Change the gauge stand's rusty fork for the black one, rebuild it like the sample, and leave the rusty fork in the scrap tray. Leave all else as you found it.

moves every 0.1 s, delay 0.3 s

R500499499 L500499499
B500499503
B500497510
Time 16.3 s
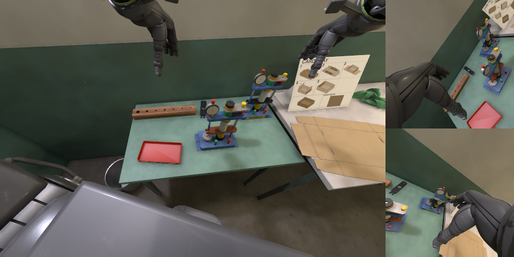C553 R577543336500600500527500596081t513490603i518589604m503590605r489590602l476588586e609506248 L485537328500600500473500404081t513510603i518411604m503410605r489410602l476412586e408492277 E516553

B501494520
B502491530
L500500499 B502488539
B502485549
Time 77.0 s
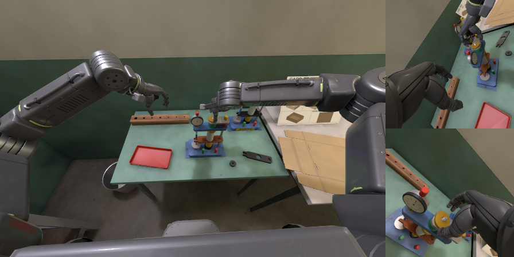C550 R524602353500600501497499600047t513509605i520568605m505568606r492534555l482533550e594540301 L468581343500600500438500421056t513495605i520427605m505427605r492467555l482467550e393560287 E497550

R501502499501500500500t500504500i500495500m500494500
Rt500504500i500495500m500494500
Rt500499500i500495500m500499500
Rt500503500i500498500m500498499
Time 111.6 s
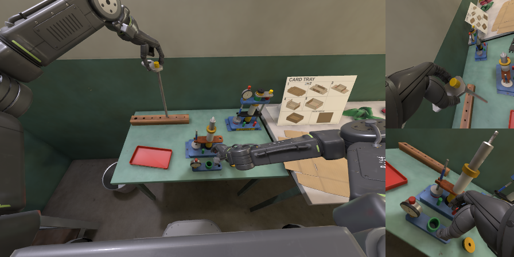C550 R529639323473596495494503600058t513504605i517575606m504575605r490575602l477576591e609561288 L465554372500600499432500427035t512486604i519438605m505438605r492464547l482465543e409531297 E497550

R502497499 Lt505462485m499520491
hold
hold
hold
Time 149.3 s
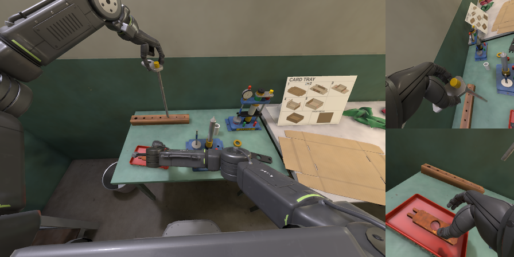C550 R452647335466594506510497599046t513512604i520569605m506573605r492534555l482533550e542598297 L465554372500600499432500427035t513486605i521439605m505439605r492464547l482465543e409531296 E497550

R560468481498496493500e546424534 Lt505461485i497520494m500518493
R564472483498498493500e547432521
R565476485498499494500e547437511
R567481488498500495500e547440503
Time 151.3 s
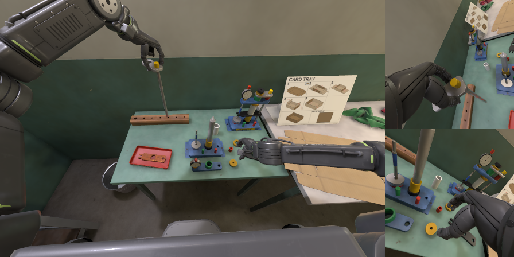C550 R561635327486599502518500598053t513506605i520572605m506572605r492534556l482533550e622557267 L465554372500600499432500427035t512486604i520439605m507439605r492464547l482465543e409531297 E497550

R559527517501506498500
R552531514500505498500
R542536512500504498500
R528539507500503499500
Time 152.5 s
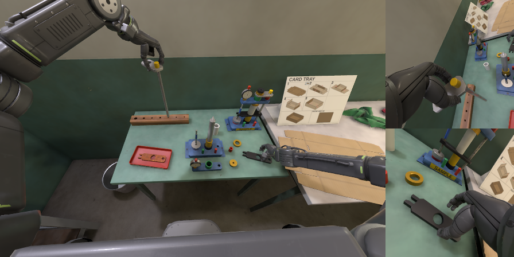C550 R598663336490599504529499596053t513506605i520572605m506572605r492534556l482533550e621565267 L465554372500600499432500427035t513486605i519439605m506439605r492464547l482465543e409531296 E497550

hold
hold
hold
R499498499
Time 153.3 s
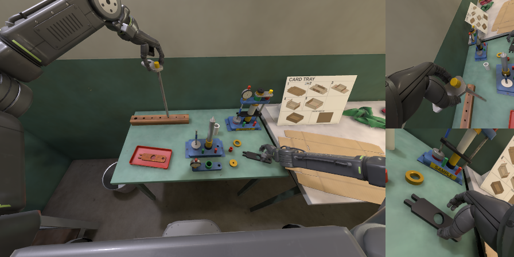C550 R598663337490599504529499596053t513506605i520572605m506572605r492534556l482533550e621565267 L465554372500600499432500427035t513486605i519439605m506439605r492464547l482465543e409531297 E497550

R500505499t500505500i500495500m500495500
R500510499501501499500t500505500i500495500m500495500
R500514499t500505500i500495500m500495500e494508509
R500513499t500504500i500495500m500495500
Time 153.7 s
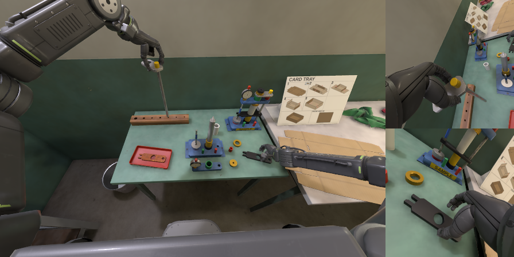C550 R598663337490599504529499596050t513508605i520570605m506571605r492534556l482533550e621565268 L465554372500600499432500427035t513486605i519439605m506439605r492464547l482465543e409531297 E497550

R500510499t500504500i500495500m500495500
R500505499t500499500i500495500m500495500
Rt500506499i500497499m500497499
Rt501521496i499492498m499492497r500500498l500500498
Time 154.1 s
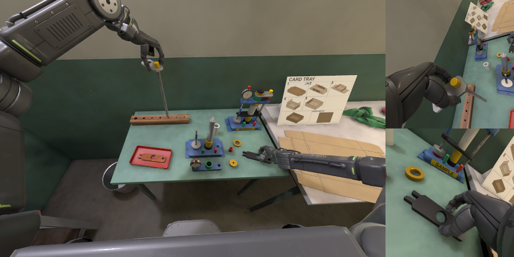C550 R598668337491599505530498595039t513512605i520564605m506564605r492534556l482533550e620568270 L465554372500600499432500427035t513486605i519439605m506439605r492464547l482465543e409531297 E497550

Rt503534490i498486497m499487495
Rt503536488i498484496m499485495r500500497l501500498
Rt504536487i498482495m500483494l501500498
Rr500500498
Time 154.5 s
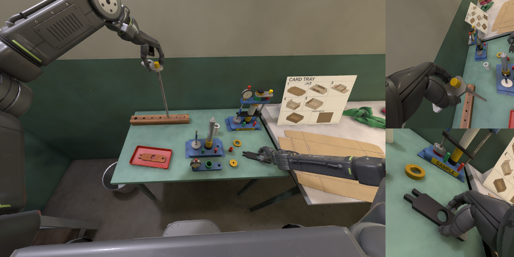C550 R598669337491599505530498595036t513513604i520562605m505562605r492534555l482533549e619568270 L465554372500600499432500427035t513486605i519439605m506439605r492464547l482465543e409531297 E497550

Rr500500498l500500498
R499499499r500500498l500500498
R499496499
R499490499r499500498l500500498
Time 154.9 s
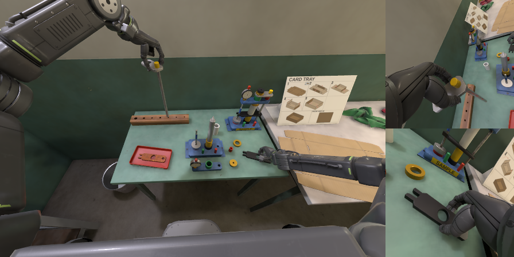C550 R598669337491599505530498595035t513515604i519562605m506562605r492534552l483533547e619568270 L465554372500600499432500427035t513486605i519439605m506439605r492464547l482465543e409531297 E497550

R499481499
R499474499
R499475498t503535487r500501498l500501499 Lt503461485
R499478498
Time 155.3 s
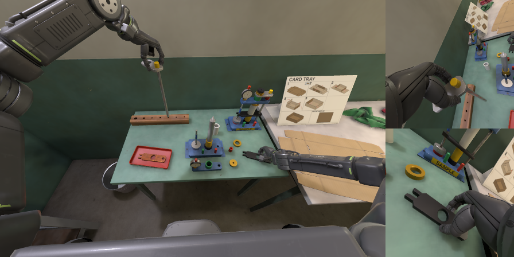C550 R598667337491599505530498595035t513515604i519562605m506562605r492534550l482533545e620567269 L465554372500600499432500427035t513486605i519439605m506439605r492464547l482465543e408531296 E497550

R499486499
R500491499
hold
hold
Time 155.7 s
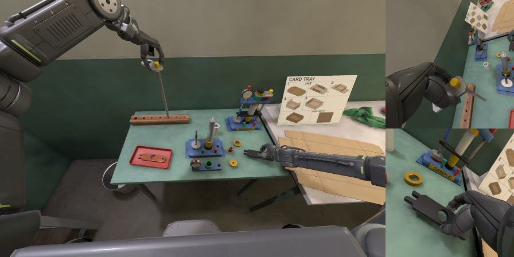C550 R598660337491599505530498595035t512515604i519562605m506562605r492534548l482534544e622563266 L465554372500600499432500427035t512486605i519439605m506439605r492464547l482465543e408531296 E497550

hold
hold
hold
hold
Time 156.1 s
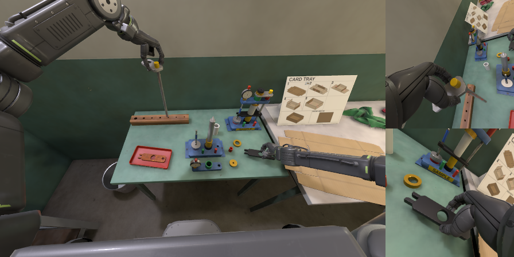C550 R598659337491599505530498595035t512515604i519562605m506562605r492534548l482534544e622563266 L465554372500600499432500427035t512486605i519439605m506439605r492464547l482465543e408531296 E497550

hold
hold
hold
R498493499
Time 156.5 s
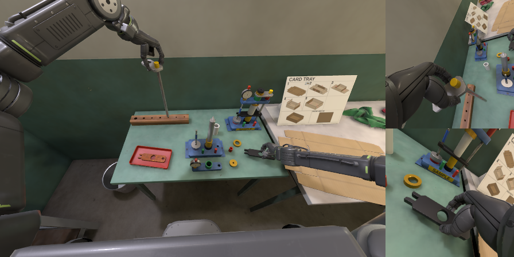C550 R598659337491599505530498595035t512515604i519562605m506562605r492534548l482534544e622563266 L465554372500600499432500427035t512486605i519439605m506439605r492464547l482465543e408531296 E497550

R497486499500499501500
R496475499501498501500
R495464499501497501500
R494450500501496501500
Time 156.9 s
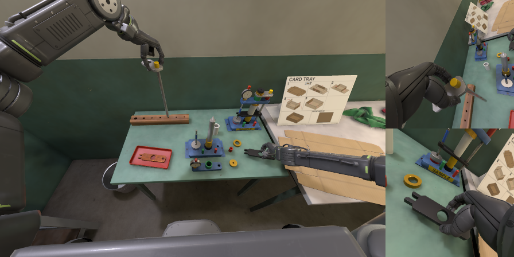C550 R598658337491599505530498595035t512515604i519562605m506562605r492534548l482534544e622562265 L465554372500600499432500427035t512486605i519439605m506439605r492464547l482465543e408531296 E497550

R492440500500495502500
R491433500500495502500
R490430500500495503500
R490429500501494503500
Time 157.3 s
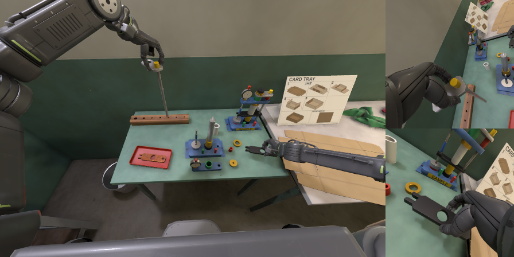C550 R596644337490599505526498597035t512515604i519562605m506562605r492534548l482534544e625557258 L465554372500600499432500427035t512486605i519439605m506439605r492464547l482465543e408531296 E497550

R489429500501494503500 Lt505461485i498519494
R486429501501494502500
R480431503500494502500t505535487r500501499l500501499
R469437505500494503500
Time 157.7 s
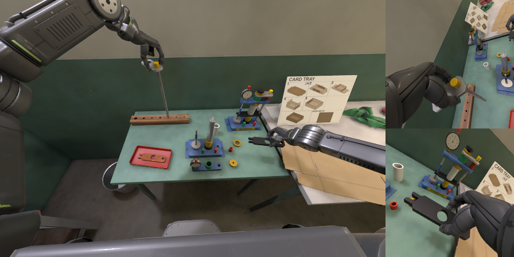C550 R593623338487599505520498598035t512515604i519562605m506562605r492534548l482534543e628554248 L465554372500600499432500427035t512486605i519439605m506439605r492464547l482465543e408531296 E497550

R458446507500493503500
R447459510500494503500
R439473512500494502500
R434485513501495502500e484486551
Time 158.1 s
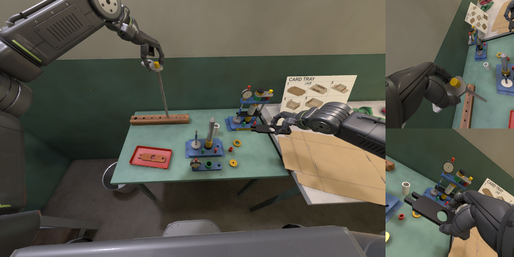C550 R584600340484599504513498599035t513515604i519562605m506562605r492535547l482535543e627552249 L465554372500600499432500427035t513486605i519439605m506439605r492464547l482465543e408531297 E497550

R432492513501495502500e480486554
R431496512501495503500e474484555
R431497512501495503500e470488555
R432498512501495502500e466490554
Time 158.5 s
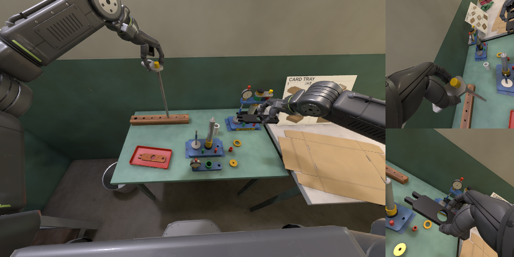C550 R566593344482598503507498600035t513515604i519562605m506562605r492535547l482535543e623548265 L465554372500600499432500427035t513486605i519439605m506439605r492464547l482465543e408531296 E497550

R434498512501496502500e462492552
R440501511500496502500
R450505509500497502500
R467513505
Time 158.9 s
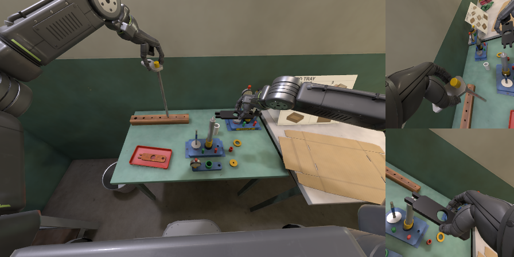C550 R543593349480598502501498600035t513515604i519562605m506562605r492535547l482535543e613543283 L465554372500600499432500427035t513486605i519439605m506439605r492464547l482465543e409531296 E497550

R482520502501499501500
R494521500501499501500
R499516499
R501509498
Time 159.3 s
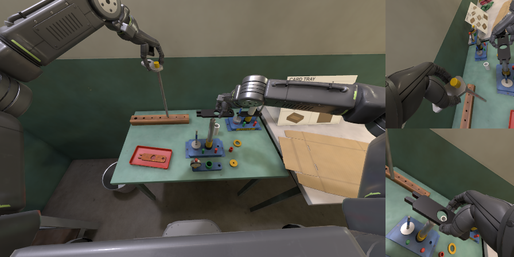C551 R527596352478598501498498600035t513515604i519562605m506562605r492535547l482535543e604544293 L465554372500600499432500427035t513486605i519439605m506439605r492464547l482465543e409531296 E497550

R501504498
hold
hold
hold
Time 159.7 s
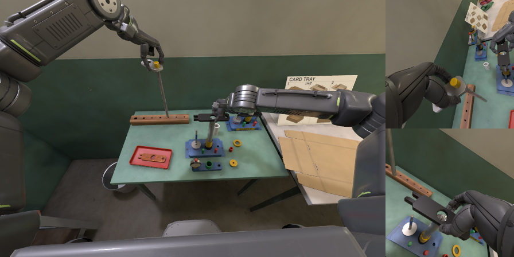C551 R526602352478597502497498600035t513515604i519562605m506562605r492535547l482535543e604547294 L465554372500600499432500427035t513486605i519439605m506439605r492464547l482465543e409531296 E497550

R500498498
hold
hold
R500498497
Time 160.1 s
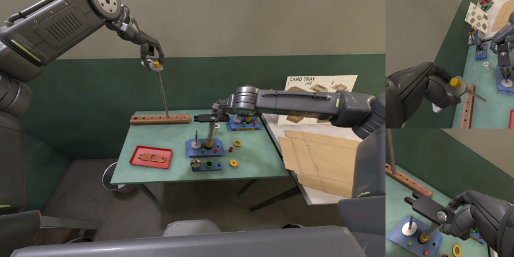C551 R526602352478597502497498600035t513515604i519562605m506562605r492535547l482535543e604547294 L465554372500600499432500427035t513486605i519439605m506439605r492464547l482465543e409531296 E497550

hold
hold
hold
hold
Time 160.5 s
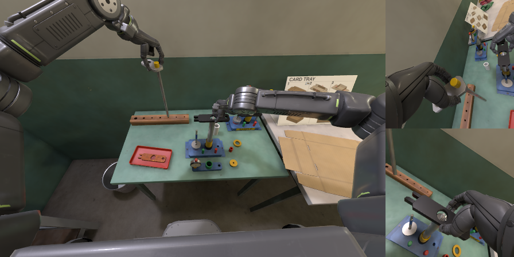C551 R526602352478597502497498600035t513515604i519562605m506562605r492535547l482535543e604547294 L465554372500600499432500427035t513486605i519439605m506439605r492464547l482465543e409531296 E497550

hold
R500499499
R500500499501500500500
R501503498
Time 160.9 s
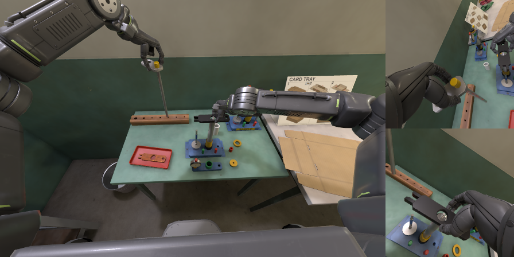C551 R526602352478597502497498600035t513515604i519562605m506562605r492535547l482535543e604547294 L465554372500600499432500427035t513486605i519439605m506439605r492464547l482465543e409531296 E497550

R501505498501500499500
R501508498
R500511498e497504503
R500518498e497507503
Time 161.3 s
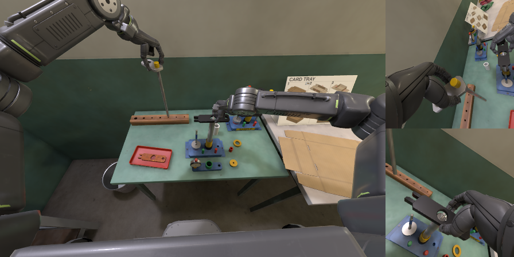C551 R526604352478598503497497600035t513515604i519562605m506562605r492535547l482535543e604548294 L465554372500600499432500427035t513486605i519439605m506439605r492464547l482465543e409531296 E497550

R500524498e496510505
R500530499e495515504
R500530499e495516504
R501524498e496513503
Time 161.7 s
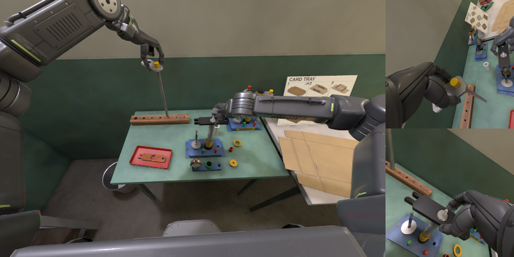C550 R526610352479598503497497600035t513515604i519562605m506562605r492535547l482535543e603550294 L465554372500600499432500427035t513486605i519439605m506439605r492464547l482465543e409531296 E497550

R500516498
R500508498
hold
hold
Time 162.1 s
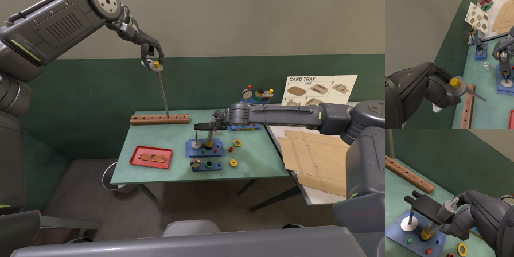C550 R527618352479598502497497600035t513515604i519562605m506562605r492535547l482535543e602555295 L465554372500600499432500427035t513486605i519439605m506439605r492464547l482465543e409531296 E497550

hold
hold
hold
R500500499
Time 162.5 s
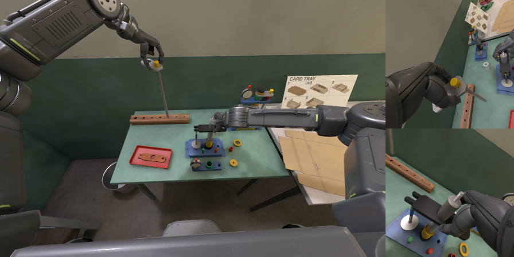C551 R526620352479598503497497600035t513515604i519562605m506562605r492535547l482535543e602555295 L465553372500600499432500427035t513486605i519439605m506439605r492464547l482465543e409531296 E497550

R500503499501499501500
R500508498
R501512498
R501518498
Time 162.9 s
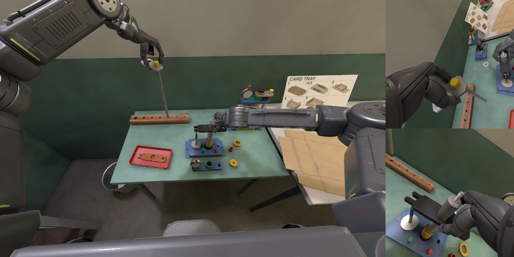C551 R526620352479598503497497600035t513515604i519562605m506562605r492535547l482535543e602555295 L465553372500600499432500427035t513486605i519439605m506439605r492464547l482465543e409531296 E497550

R500523499t503535487i499482495r500501500
R500528499
R500530499e491516504
R501531498e492515503
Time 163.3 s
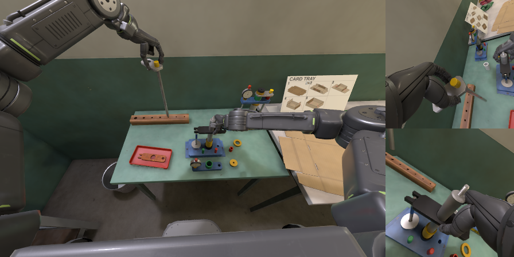C550 R527627352478597503496496600035t513515604i520562605m506562605r492535547l482535543e602559295 L465553372500600499432500427035t513486605i519439605m506439605r492464547l482465543e409531296 E497550

R501529498
R501523498
R500517499
R500509498
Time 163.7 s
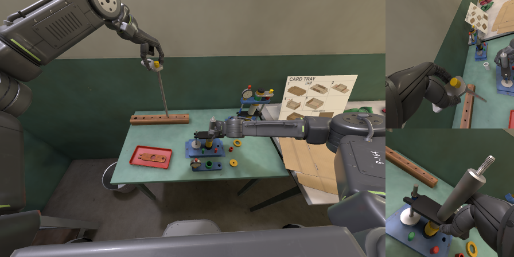C550 R527637352478597503496496600035t512515604i521562605m506562605r492536547l482535543e599565296 L465554372500600499432500427035t513486605i519439605m506439605r492464547l482465543e409531296 E497550

R500505499
hold
R500500499
hold
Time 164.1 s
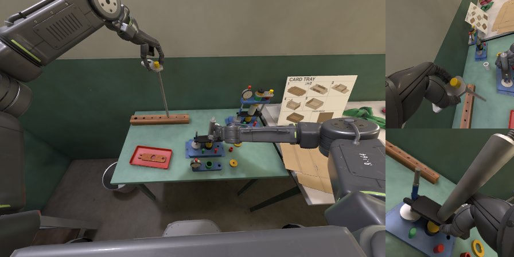C551 R527643352478597503496496600035t512515604i521562605m506562605r492536547l482535543e598568296 L465554372500600499432500427035t513486605i519439605m506439605r492464547l482465543e409531296 E497550

hold
R501498498500501500500
Lt503461485i499519494m499518494
R500498498500502499500
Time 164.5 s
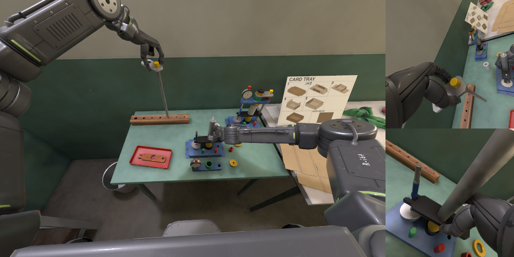C550 R527644352478597503496496600035t512515604i521562605m506562605r492536547l482535543e598569296 L465554372500600499432500427035t513486605i519439605m506439605r492464547l482465543e409531296 E497550

hold
R500498498500502499500
hold
R500498498500502499500t505535487m498483495
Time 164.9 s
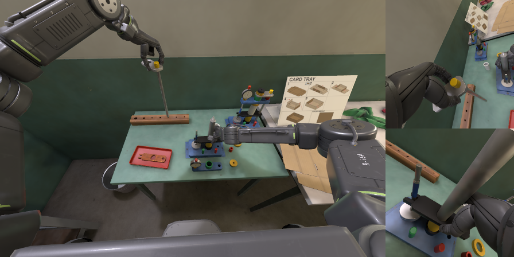C550 R527644352479598503498496600035t512515604i521562605m506562605r492536547l482535543e598569296 L465554372500600499432500427035t512486604i520439605m505438605r492464547l482465543e409531296 E497550

hold
hold
hold
R500498499500500500500
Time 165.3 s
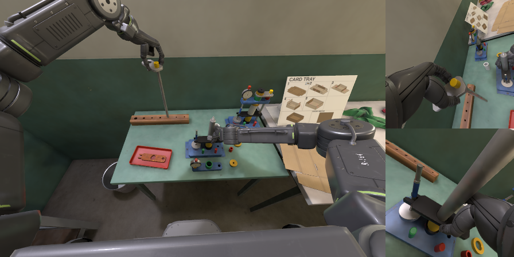C550 R527644352480598503500497600035t513515604i521562605m505562605r492536547l482535543e597569297 L465554372500600499432500427035t511486604i520439605m505438605r492464547l482465543e409531296 E497550

Lt506461485m499519493
hold
hold
hold
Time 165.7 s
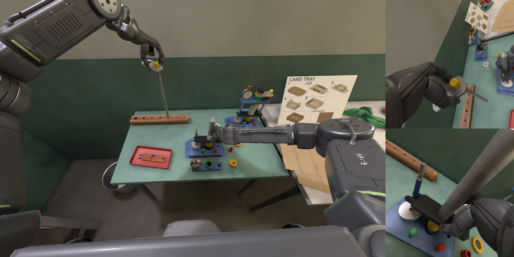C550 R527644352480598503500497600035t514515604i520562605m505562605r492536547l482535543e597569297 L465554372500600499432500427035t512486604i520439605m505438605r492464547l482465543e409531296 E497550

hold
hold
hold
R500498499500499500500
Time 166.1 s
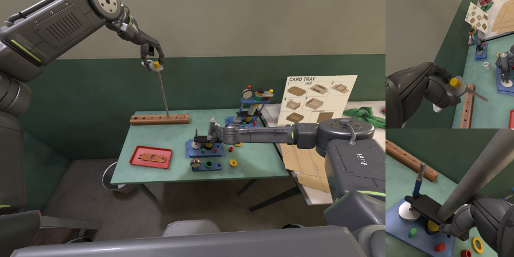C550 R527644352480598503500497600035t514515604i520562605m505562605r492536547l482535543e597569297 L465554372500600499432500427035t513486605i520439605m505439605r492464547l482465543e409531296 E497550

hold
R499498499500498500500
R499498499500498500500
R499498499500497500500t502536487
